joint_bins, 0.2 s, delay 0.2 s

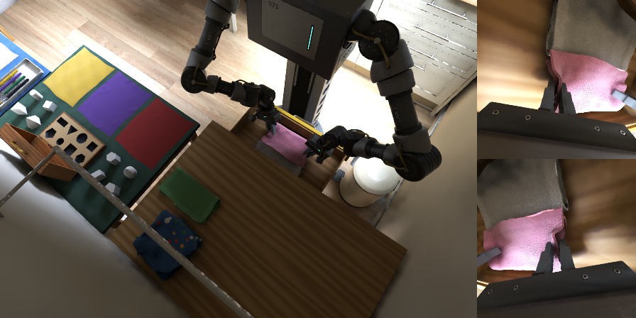R joints 52 6 -126 110 -28 -62 -14, 235 21 717, 20 36 -91, 0 -93 -36, 13. L joints 42 52 -122 121 6 -43 -71, 237 218 717, 21 -35 -91, 0 -93 36, 10. Torso joints 798. Base. Camera 775 355 1949, -25 -28 -93, -61 79 -8

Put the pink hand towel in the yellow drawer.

128 128 128 128 127 127 128 19 128 128 128 128 129 128 127 15 128 128 128 128
